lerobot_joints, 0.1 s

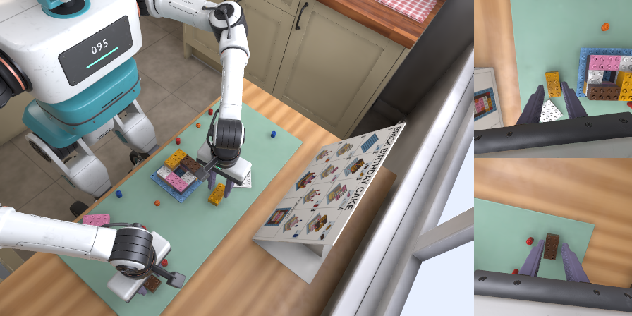R joints 109 42 -121 79 -72 75 30, 541 -300 58, 0 0 -100, 2 -100 0, 40. L joints 102 2 -111 64 -70 78 -27, 529 -4 59, 0 0 -100, -100 -10 0, 40. Torso joints 273. Base. Camera 723 -365 866, -22 50 -84, 82 56 12
{"right_j1.pos": 109.1, "right_j2.pos": 42.0, "right_j3.pos": -121.1, "right_j4.pos": 79.4, "right_j5.pos": -72.3, "right_j6.pos": 75.4, "right_j7.pos": 30.4, "right_grip.pos": 31, "left_j1.pos": 102.0, "left_j2.pos": 2.3, "left_j3.pos": -110.7, "left_j4.pos": 64.1, "left_j5.pos": -69.8, "left_j6.pos": 77.7, "left_j7.pos": -26.9, "left_grip.pos": 31, "t1.pos": 273.0, "forward.pos": 0.0, "left.pos": 0.0, "turn_left.pos": 0.0}

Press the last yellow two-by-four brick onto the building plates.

{"right_j1.pos": 109.1, "right_j2.pos": 41.9, "right_j3.pos": -121.2, "right_j4.pos": 79.5, "right_j5.pos": -72.4, "right_j6.pos": 75.4, "right_j7.pos": 30.6, "right_grip.pos": 31, "left_j1.pos": 101.7, "left_j2.pos": 2.2, "left_j3.pos": -110.8, "left_j4.pos": 64.0, "left_j5.pos": -70.0, "left_j6.pos": 77.5, "left_j7.pos": -27.0, "left_grip.pos": 31, "t1.pos": 273.0, "forward.pos": -0.1, "left.pos": 0.0, "turn_left.pos": 0.0}
